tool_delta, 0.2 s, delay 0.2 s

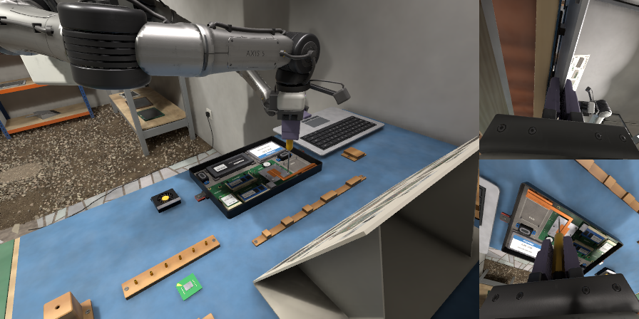R 102 271 531, 0 100 0, -25 0 -97, 16. L 219 394 877, 55 0 -83, 0 -100 0, 5. Base. Camera 406, -4 54 84, 100 7 0

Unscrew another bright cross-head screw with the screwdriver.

R499498503500500386484 L500500500500500500495 B500500500
